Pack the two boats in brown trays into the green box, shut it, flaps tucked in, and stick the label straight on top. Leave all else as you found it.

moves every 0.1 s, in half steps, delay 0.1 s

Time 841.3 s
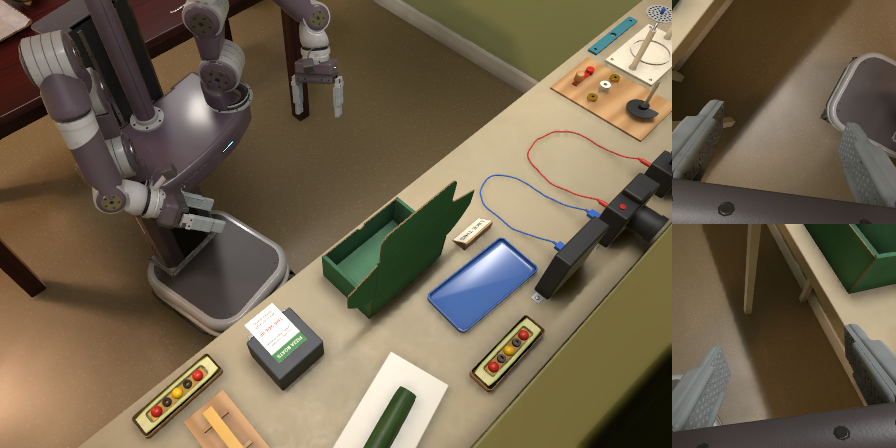C556 R426753427580558517543466416094e369657445 L481745499502590456406516529094e425652529

hold
R500496500 L500496500
R500488500e500490500 L500488500e500490500
R498478500e502478498 L500478500e500476500
R498468500e501466496 L498468500e502464500
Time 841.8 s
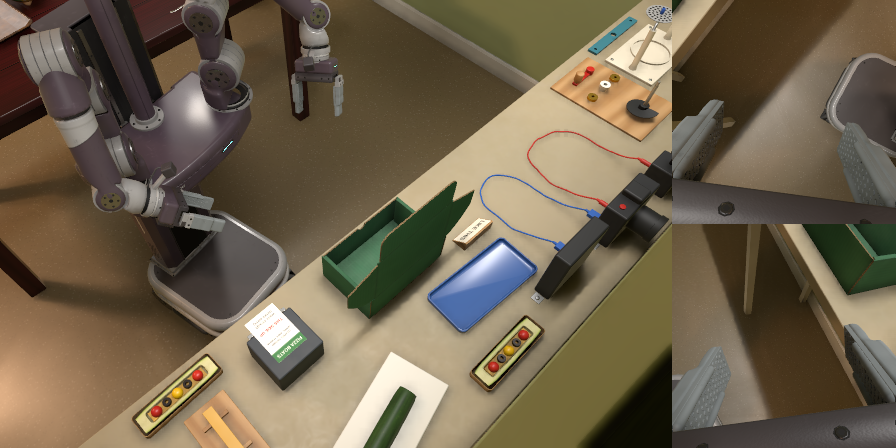C556 R426750427580558517543466416094e368654445 L482743499502590456406516529094e425649529

R500458500e500460500 L498458500e500458500
R500448500e497454507 L500448500e496456501
R500444500e495452513 L500444500e494458501
R500452500e497456507 L500452500e496458501
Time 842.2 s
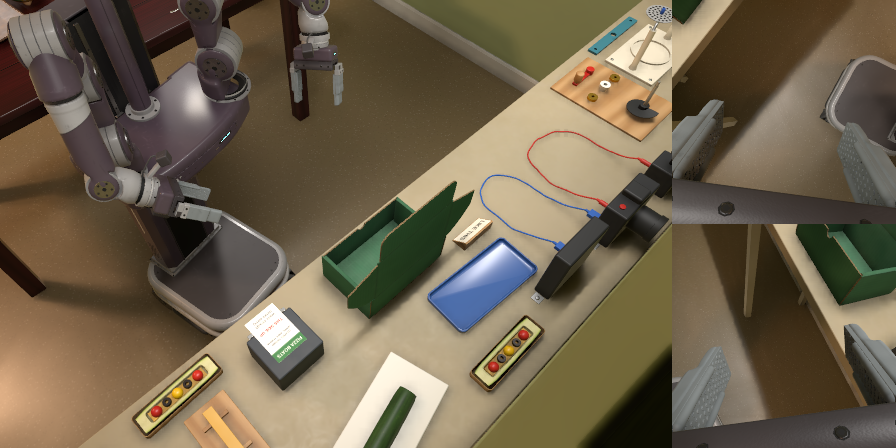C556 R426740427580558517543466416094e368645447 L482732499502590456406516529094e424640529

R500458500e500460500 L500458500e500458500
R500458500e500460498 L500460500e500458500
R500456500e500458500 L498458500e500458500
R498456500e500458500 L498456500e498458500
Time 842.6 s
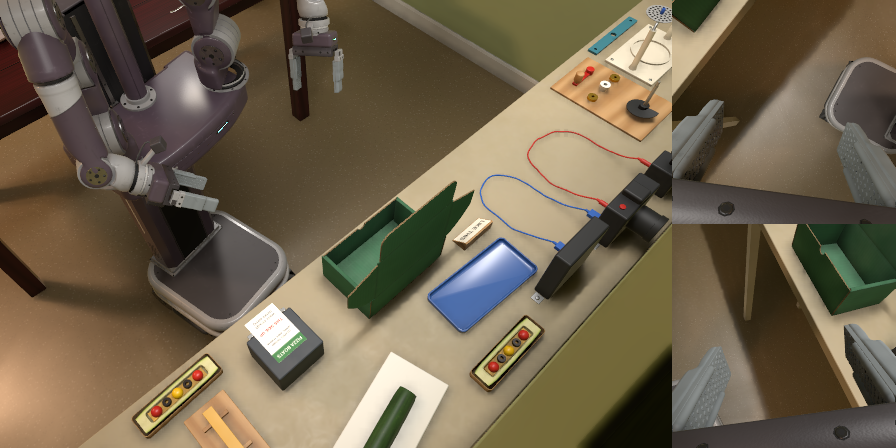C556 R426730427580558517543466416094e368635447 L482723499502590456406516529094e424631529

R498460500e502460498 L500458500e500458500
R500460500e502460498 L500458500e502460500
R500460500e502460498 L500460500e502460500
R500460500e500460498 L500460500e500460500
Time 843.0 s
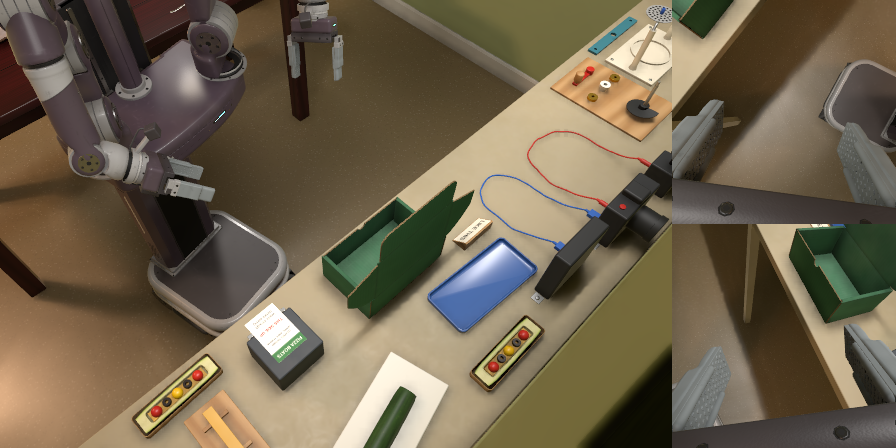C556 R426721427580558517543466416094e368626447 L482714499502590456406516529094e424622529

R500460500e500460500 L498460500e500460500
R500460500e500460500 L498460500e500458500
R498458500e500458500 L500458500e500458500
R498458500e500458500 L500458500e500460500
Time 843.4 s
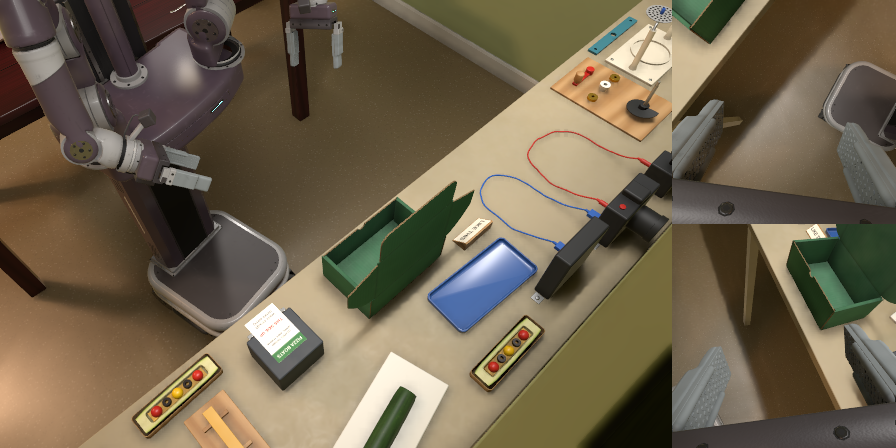C556 R426712427580558517543466416094e368618447 L482705499502590456406516529094e424613529

R500458500e500460500 L500458500e500460500
R500460500e500460498 L500460500e500460500
R500462500e501462496 L500462500e502460500
R500468500e504464489 L498468500e506460499
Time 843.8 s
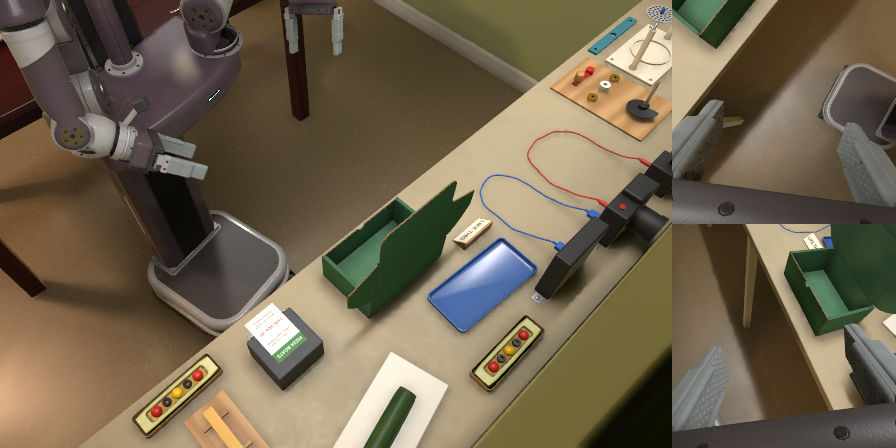C556 R426704427580558517543466416094e368609446 L482696499502590456406516529094e425604529

R500478500e505472487 L498478500e508468498
R498490500e502486491 L500490500e504484499
hold
R500498500
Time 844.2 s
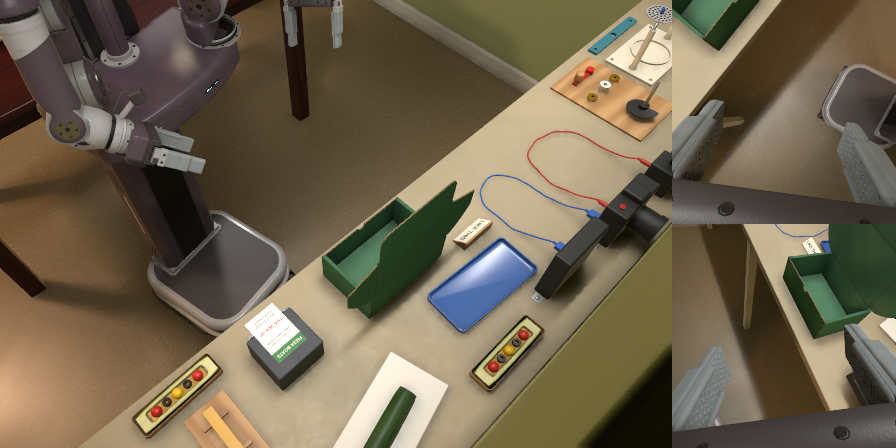C556 R426701427580558517543466416094e369605444 L482694499502590456406516529094e426600529

hold
hold
B501501499
B507503493
B516506485
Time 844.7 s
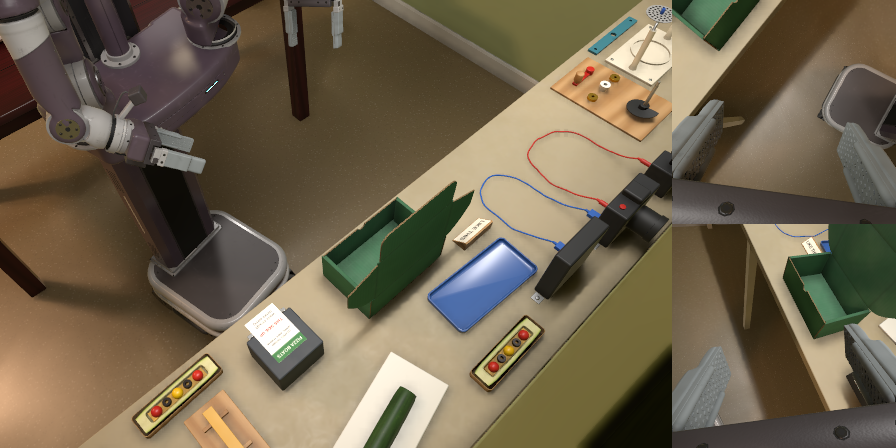C556 R426701427580558517542466416094e369605444 L482694499502590456406516529094e427600529

B526510476
B535514467
B543517459
B550519453
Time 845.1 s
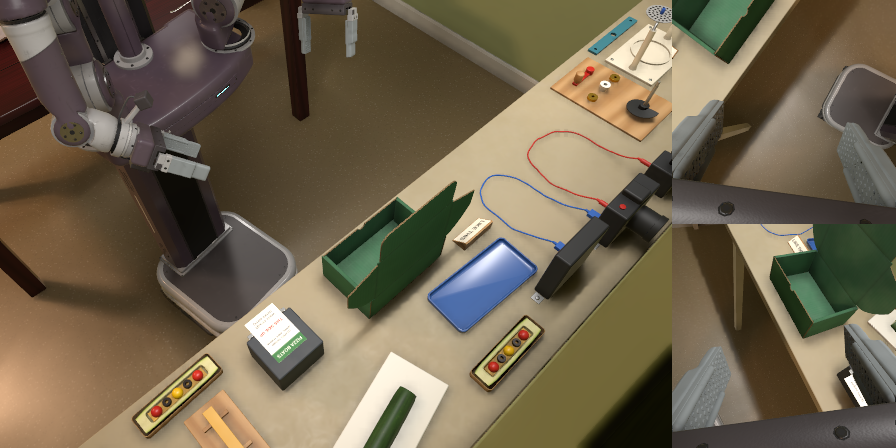C556 R432701420581558510535466413094e379605441 L494693487498590456408516537094e445600520

B556520448
B560521444
B562522442
B563523441
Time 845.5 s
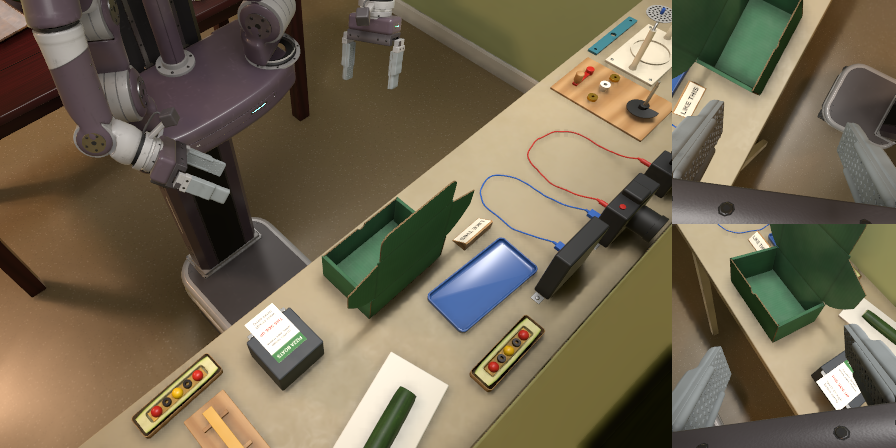C556 R444701406581558497521466408094e396605435 L516694461491590457415516551094e473600501

B563523441
B561522443
B557521447
B552519451
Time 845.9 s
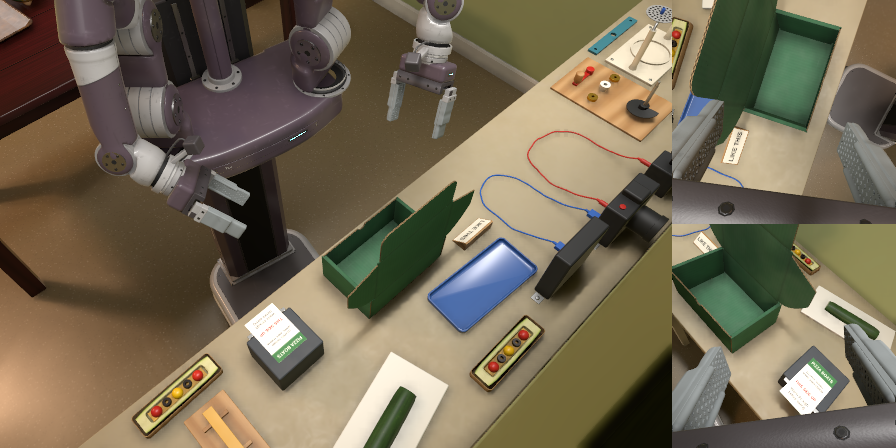C556 R455701387579558482504466406094e411605425 L536694429484590459426516565094e499600477

B546517457
B538514464
B529511472
B520508481
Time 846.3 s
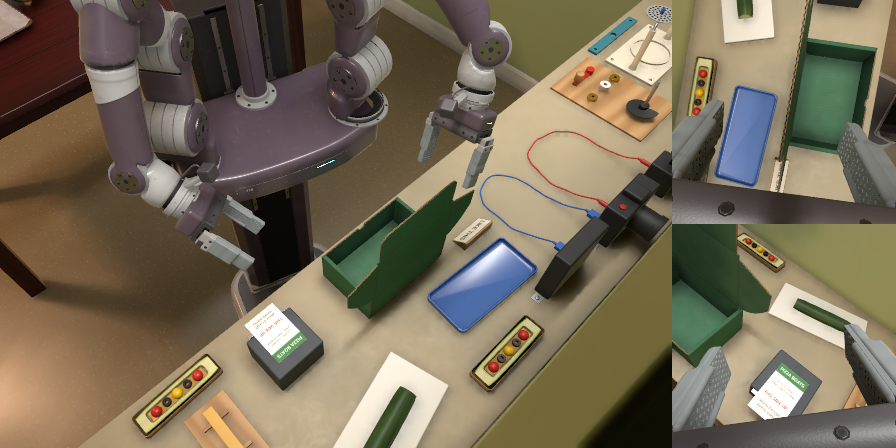C556 R460701373577558473493466406094e420605417 L545694405479590462434515574094e513600459

B511505490
hold
hold
hold
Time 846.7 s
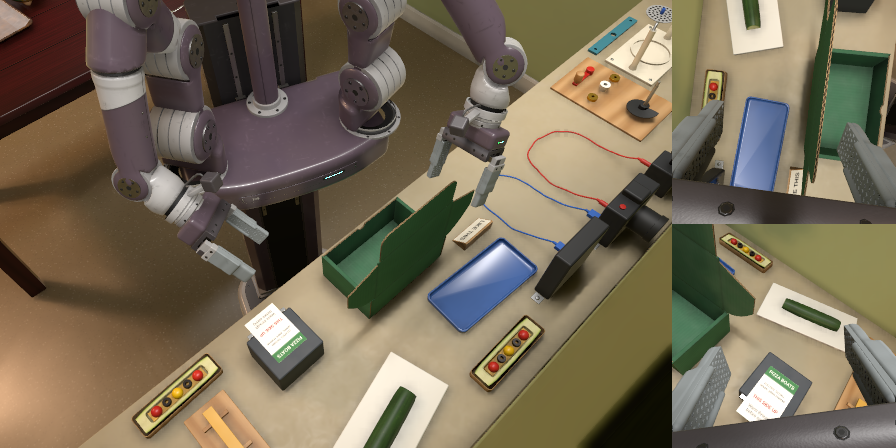C556 R461701370576558471490466407094e422605416 L546694400478590462436516575094e515600456

hold
hold
hold
hold
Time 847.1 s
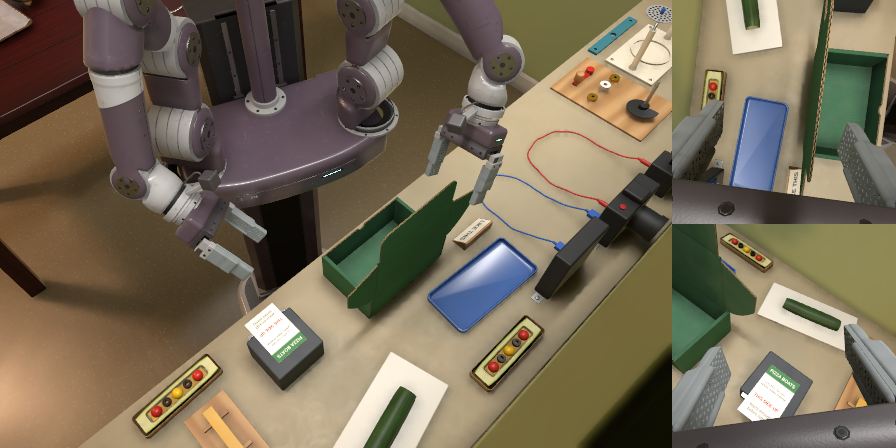C556 R460701370576558471490466407094e422605416 L546694400478590462436516575094e516600456

hold
hold
R487516493500494508500 L510510493501516496500
R473538481500488517494 L524522485501536490496
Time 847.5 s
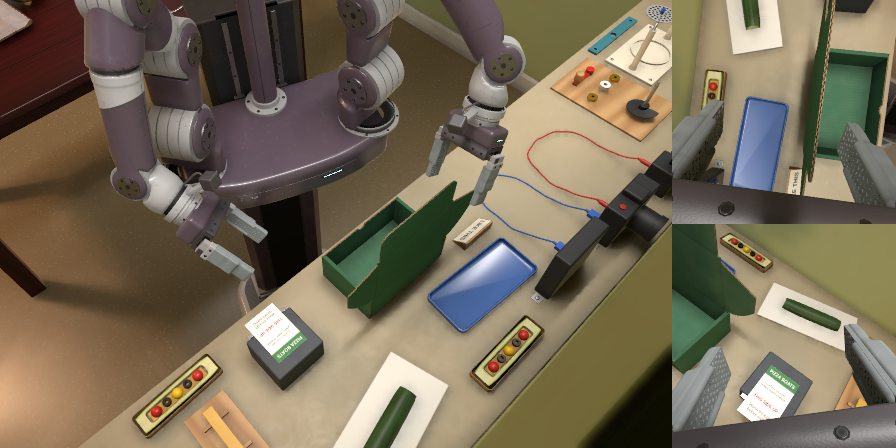C556 R460701370576559471491466407094e421605414 L546694400478590463438516576094e518600454

R459562467501482530500 L538536473501556484500
R445580456500474540496 L550546465502570479500
R435592452500470545500 L552550462500576477500
R429596452500470548495 L551550463497578477495
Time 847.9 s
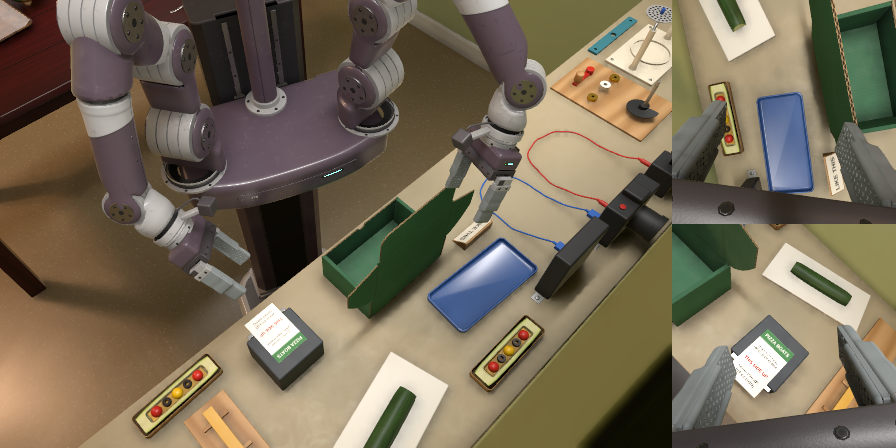C556 R450716363564575483515466407084e418610397 L555702394475593475479520596090e532605442

R428594453501470550500 L551552466493580479500
R428592453500470551497 L550554468493580479500
R428592450498470549500 L547556468493580479500
R427590449498470549500 L547556468492580480496
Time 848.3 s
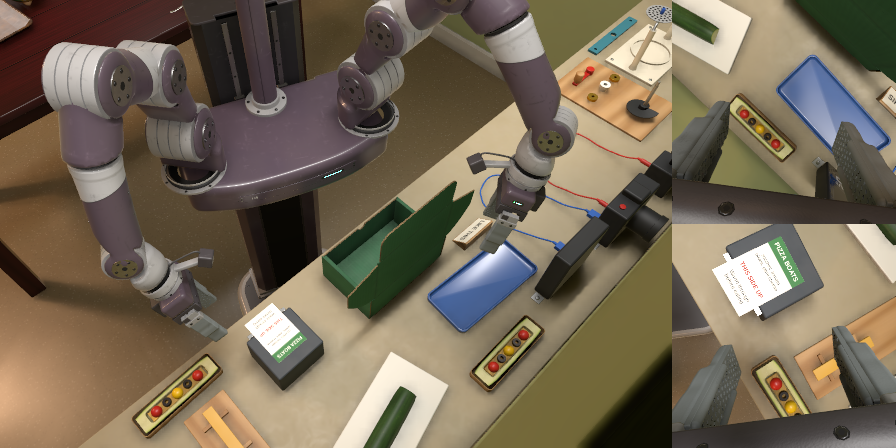C556 R435737352536593496547478414076e417620378 L566714386477596486541522589085e543614429

R428584453498472547500 L544556468490580482500
R437574459498474541500 L541558468493582482497
R453552467497480531500 L541560470493582482500
R473530479497488520500 L541560470493580484500
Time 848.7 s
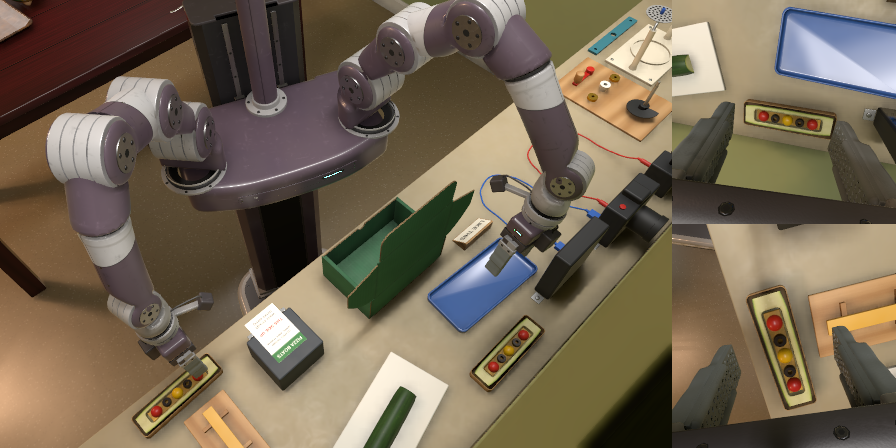C556 R421755342507600501568496427076e418632362 L576727378483598494587518546078e551625418

R487512493497496511500 L537560472494582486500
R496502501 L535562473496582484500
L535564473496582484500
L534566472496582487497
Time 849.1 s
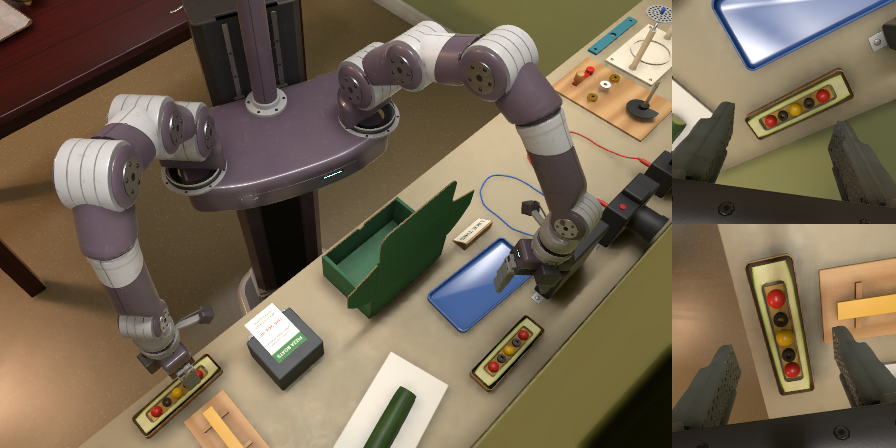C556 R419757340500600500570500429076e419633361 L584741372490599499599510487078e557638410

L533564470496580487500
L530558473496574487500
L521542482497556489500
L514526489499536493500
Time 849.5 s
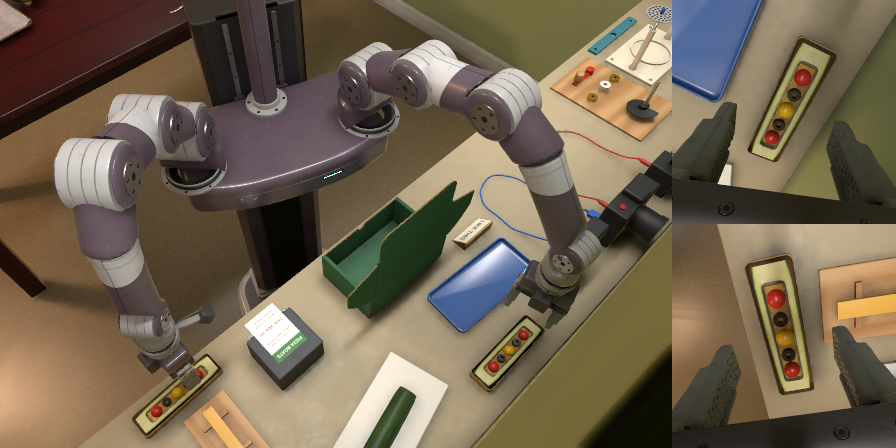C556 R419757340500600500570500429076e419633361 L591755366497600501576503435075e559650404

L507510496499516496500
hold
L499498501499500499500
hold
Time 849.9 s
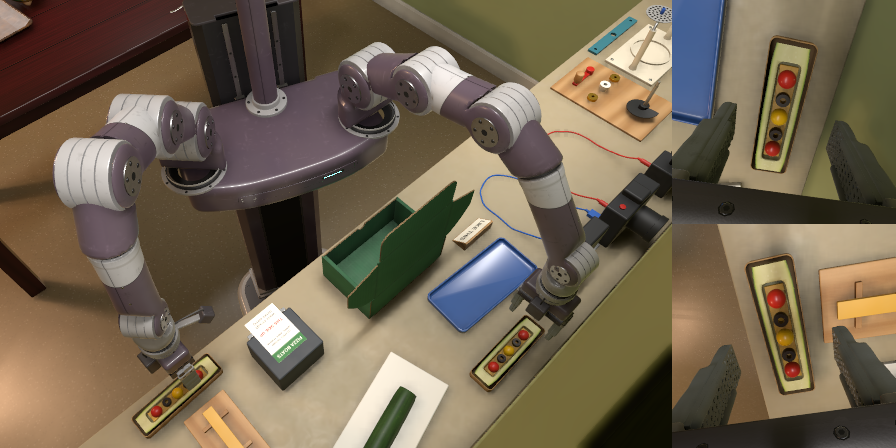C556 R418757340500600500570500429076e419633361 L592757365500600500568500427075e560652404

hold
hold
L499496501
R499498504 L499496504
hold
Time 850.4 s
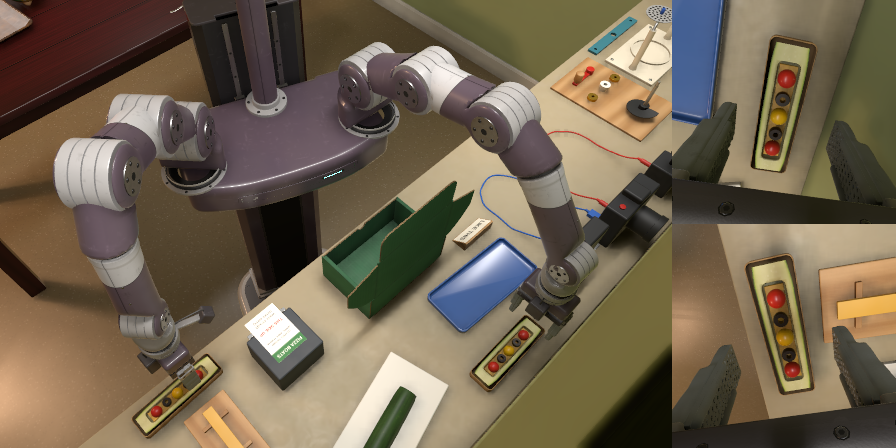C556 R418757340500600500570500429076e419633361 L592757365500600500568500427075e559652404

R497498503
hold
hold
R493514496500498500497 L492512494
R486532491 L483530486500500500496
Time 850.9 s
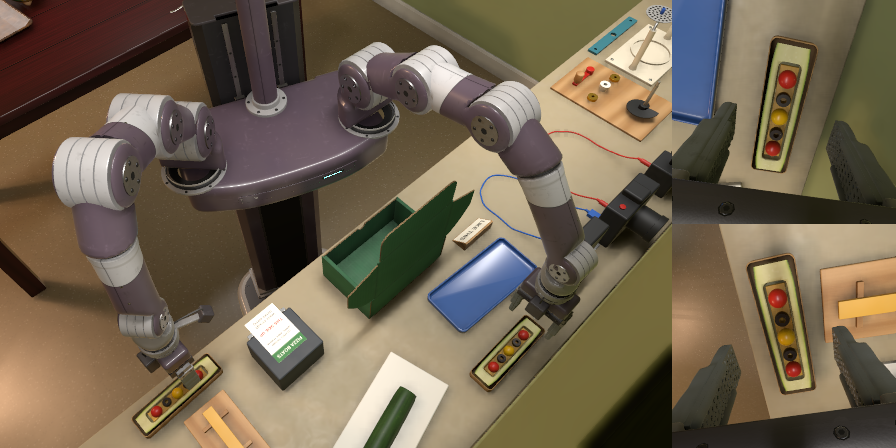C556 R418758340500600500571500429076e419634360 L592758365500600500568500427075e559652403

R477550483500498500500 L475550477500502500500
R472564477500498500497 L472564472
R475570483500498500500 L475570477
R484566490 L483568486
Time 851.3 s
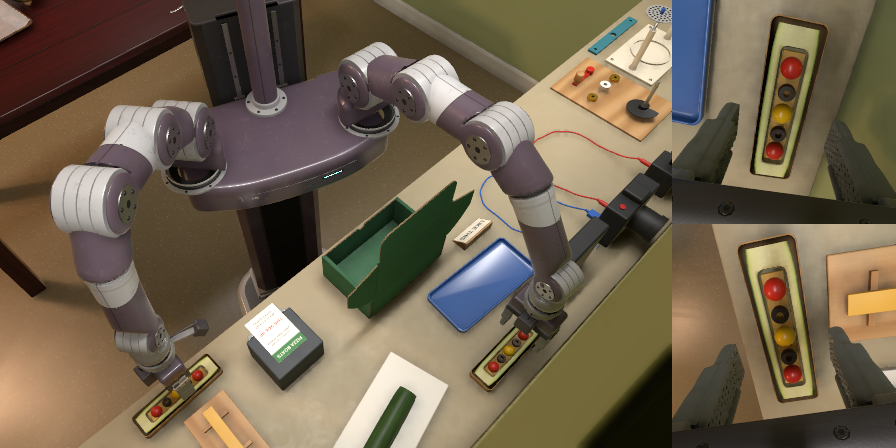C556 R413770336500600501572500430070e414647353 L587770359500600500568500426071e558664398

R493556499 L492560494
R499546501 L499550501
R500534503 L500536503
R500524503 L500524503
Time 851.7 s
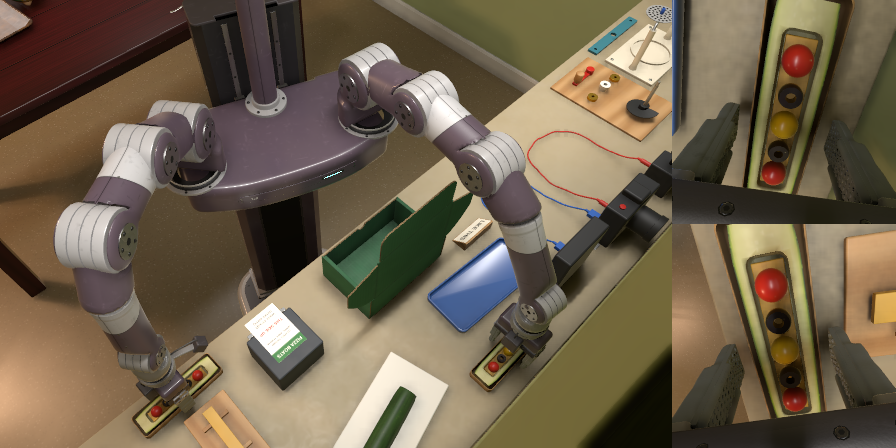C556 R412782335500600501572500430070e413657350 L585782358500600500568500426071e558674396

L499510501
R500502503
L500498503
R500498503500500500481 L500498503500500500480
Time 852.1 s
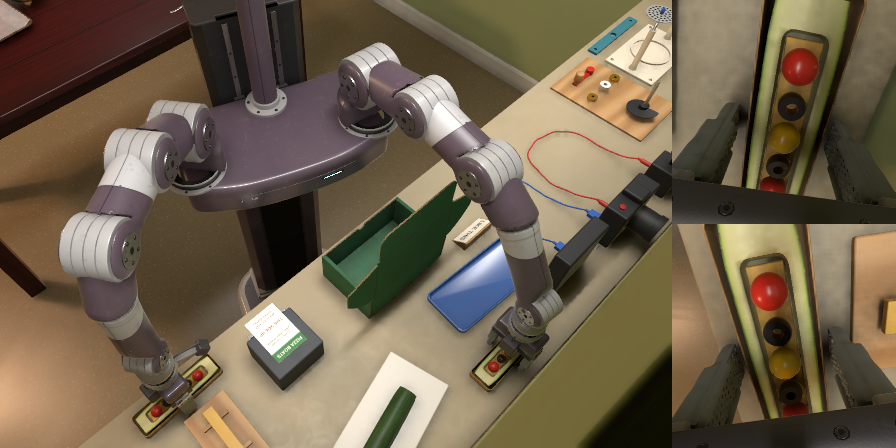C556 R412785335500600500572500430070e413659349 L585785358500600500568500426071e558675396

hold
R500498500
hold
hold
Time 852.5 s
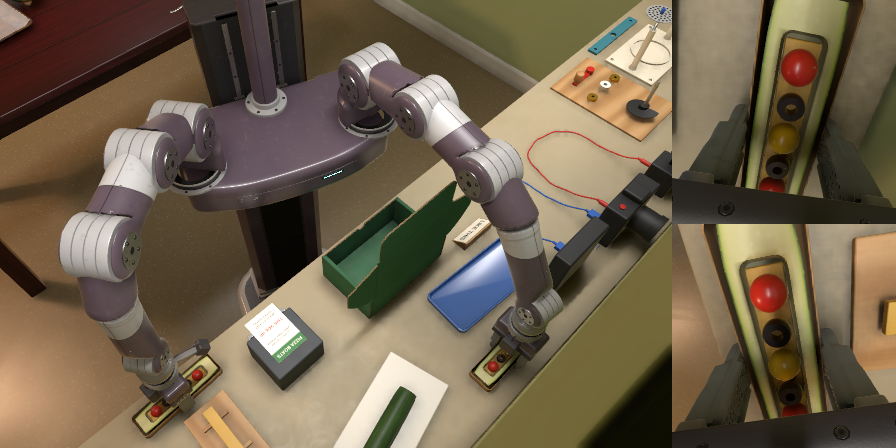C556 R412784335500600500572500430056e413659349 L585785358500600500568500426056e558675396

R500498503500500500495
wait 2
R499478501 L500482503
R499456501 L500464503
R501432501500498500500 L494444506
R504420501500492500500 L491428508
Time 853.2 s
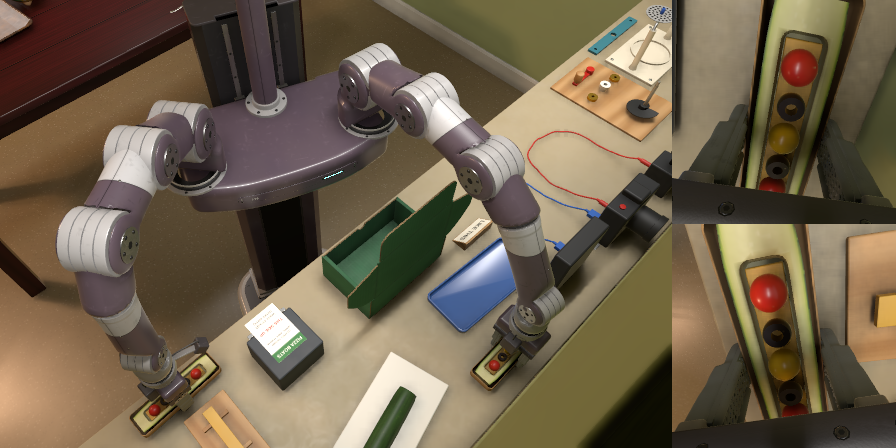C556 R412778335500600500572500431056e414651352 L585780358500600500568500426056e557668397

R516428499500468500500 L490414513
R527444496500446500500 L490404518500500500500
R535458493500436500500 L496402524499500499500
R537464492500432500500 L503400531497500497500
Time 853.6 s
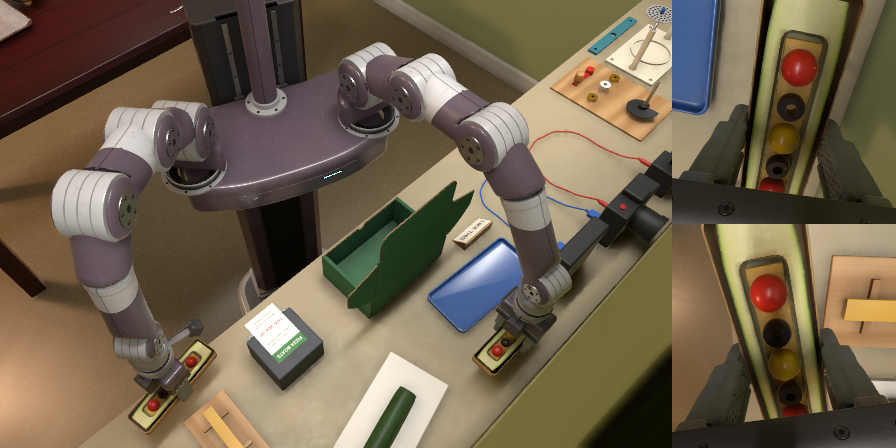C556 R416764334500600500589500454056e419640357 L583761361501600499568499426056e555650401

R537468495500432500500 L505400537497500497500
R535468496500432500500 L507400538496500496500
R534466494500432500500 L507400538496500496500
R534468494500432500500 L507400538496498496500
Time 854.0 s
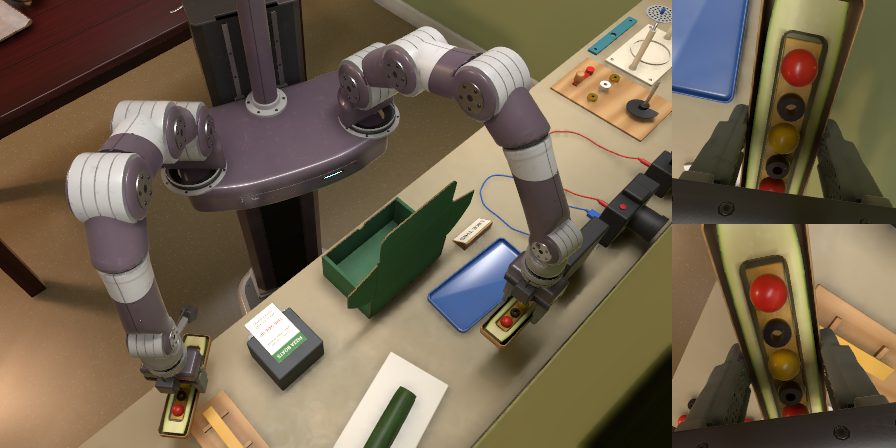C556 R424758333500600500600500505056e424635359 L584740368504600495568494427056e551632411

R535468493500434500500 L506410537497498497500
R533470493500438500500 L506422531497500497500
R524478496500454500500 L504444521
R513486499500472500500 L503464511499500499500
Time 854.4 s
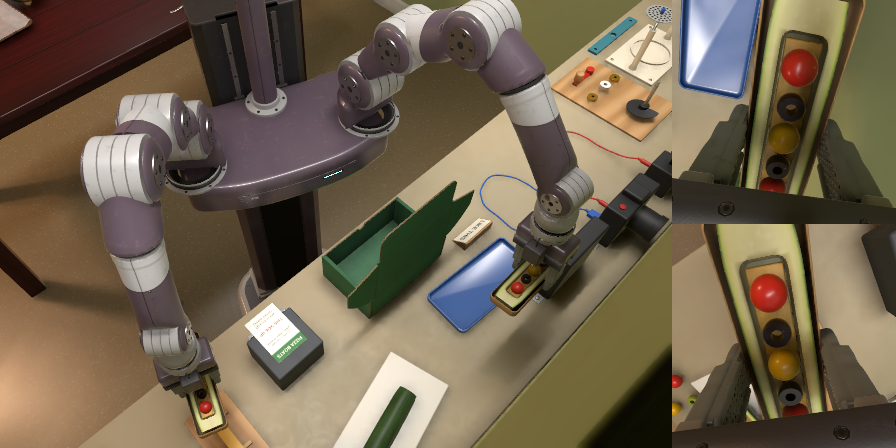C556 R432751331500600500586500550056e429631362 L586722375507599492568490427056e546621421

R506492500501488499500 L500482506
hold
R499498501499500499500
L500498503
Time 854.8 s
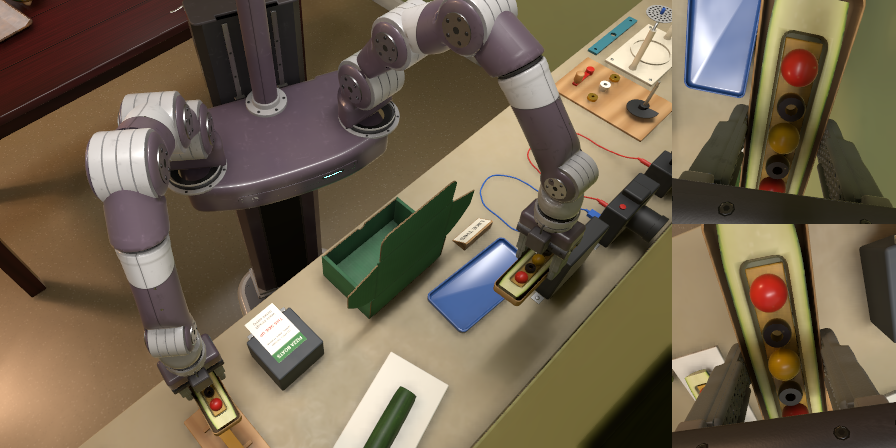C556 R433750331500600500582500558056e429631362 L586719375507599492568490427056e545620422

hold
hold
hold
B497500503
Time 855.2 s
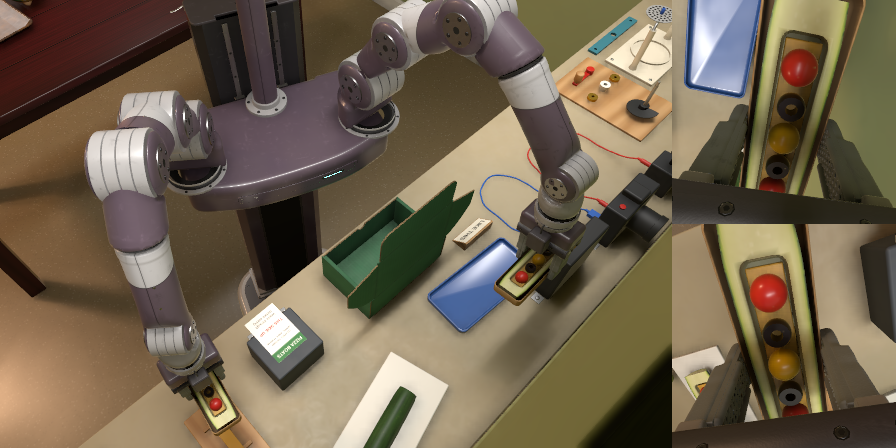C556 R433750331500600500582500558056e429631362 L586720376507599492568490427056e545620422

B488500511
B474500521
B461501532
B451501541
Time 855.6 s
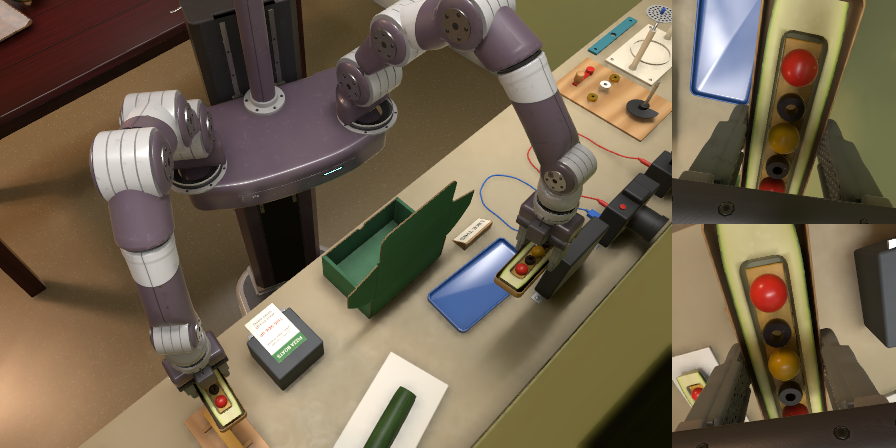C556 R436751335500600501579499561056e431630370 L587720387507600493571490430056e543619437

B444500548
B439499552
B438499553
B440499551
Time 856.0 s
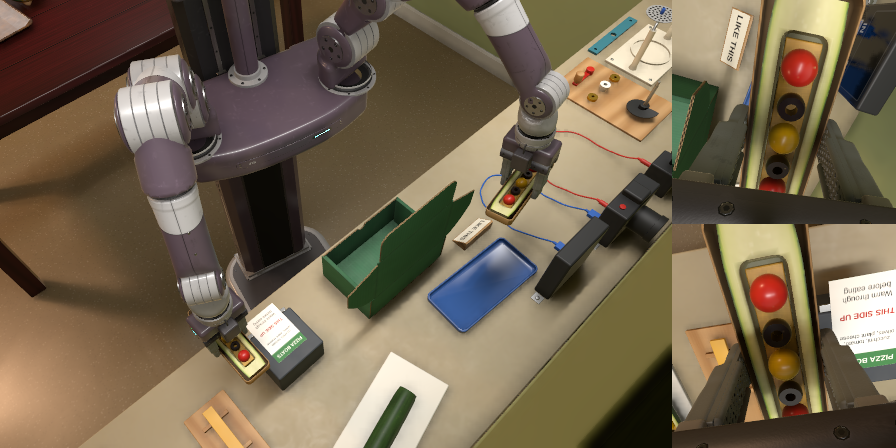C556 R443750357500600500569500572056e434631390 L585719431508599493581490442056e535620473

B445499547
B452500541
R499500498 B463500532
B475500522
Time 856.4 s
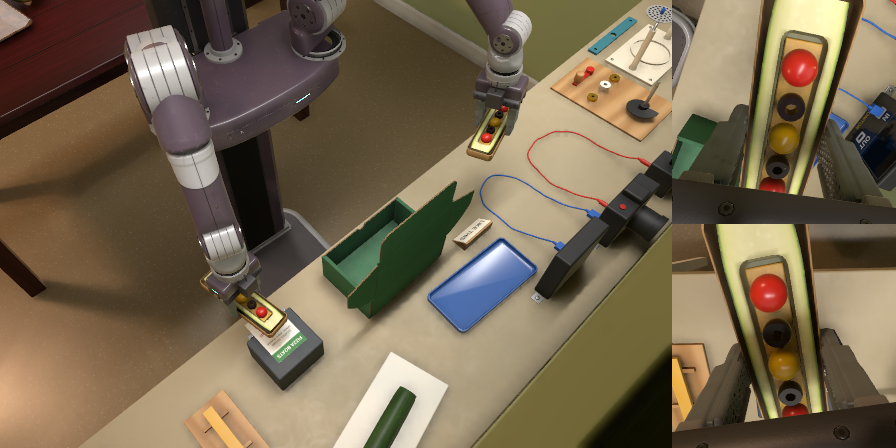C556 R447750377501600500559500581056e434631406 L578719469509599495588489453056e524620501

B489500510
hold
hold
hold
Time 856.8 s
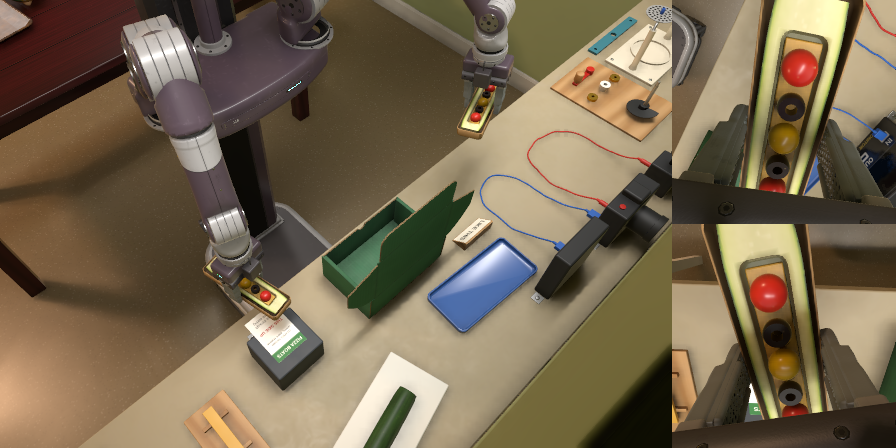C556 R448750380501600500556500583056e434631408 L576719476509599495589489456056e522620504

hold
hold
hold
hold
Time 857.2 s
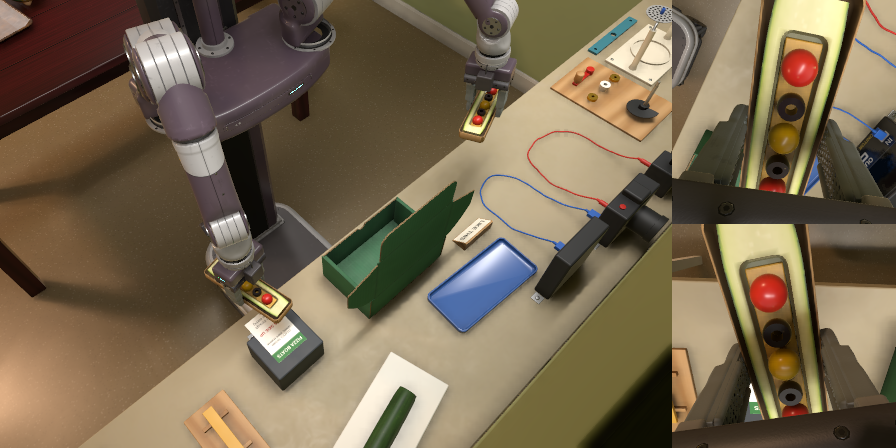C556 R448750380501600500556500583056e434631408 L576719476509599495589489456056e522620504

hold
hold
R503498501500488500500 L487506491500502500500
R505496502500474500500 L472516477501506502500
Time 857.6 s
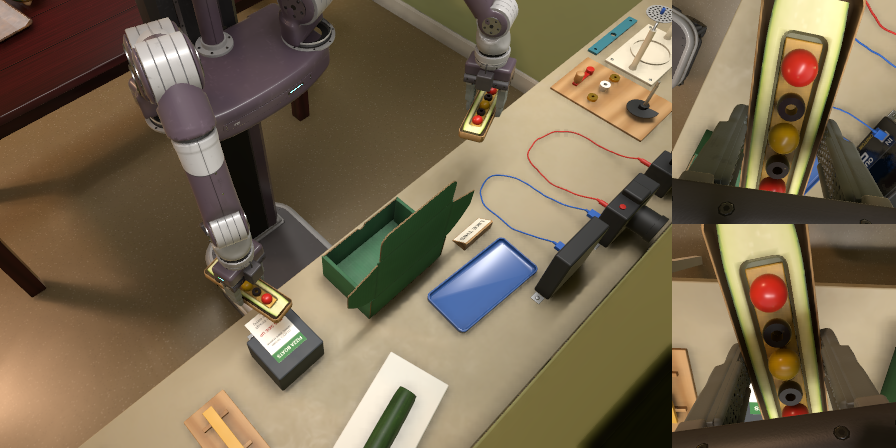C556 R448751380500600500556500583056e434631408 L576720475509599495589490455056e522620504

R511496500500458500500 L456528456501512502500
R515498495500446500500 L444540440502516504500
R519498494500440500500 L436548430502516504500
R520498495500438500500 L432550428502516504500
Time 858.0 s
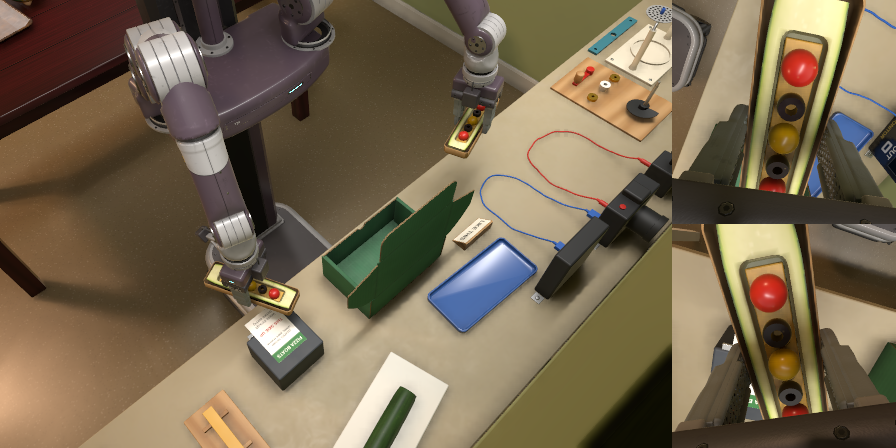C556 R451750379500600500524500597056e436632408 L566728464507600496585492447056e520623495

R518498496497438499500 L430550428502518505500
R519496498497438499500 L428550429502518505500
R519496498500438500500 L428550429502518504500
R518498496500440500500 L431548430502518504500
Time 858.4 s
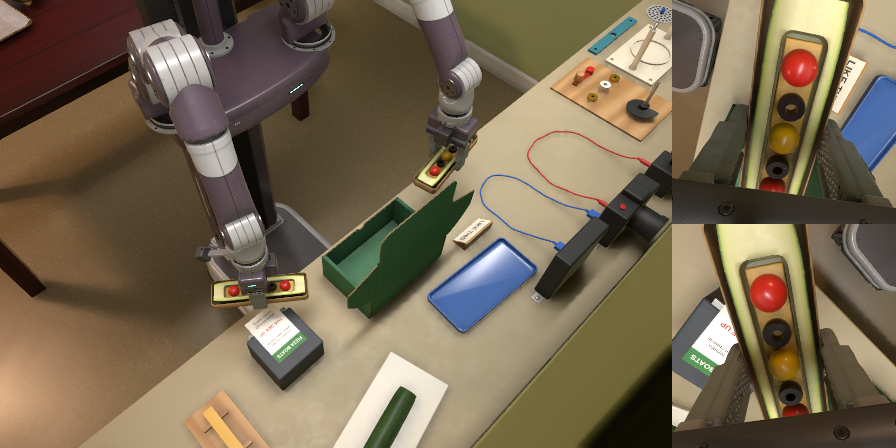C556 R456750378500600500477500597056e438633409 L551739449503600499577496437056e517630483

R518498496500442500500 L436546432500516504500
R517498499500446500500 L444540440500514504500
R513496499500460500500 L460528459502510504500
R507496501500474500500 L475516478501506502500
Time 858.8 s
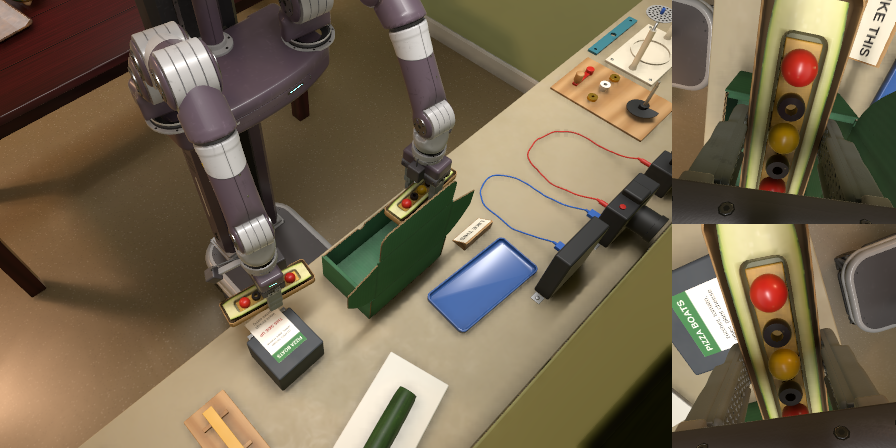C556 R460751377500600501439500579056e440634409 L538749435501600500570500428056e513639472

L488506492
R499496503497496499500
hold
R499498503500500500500
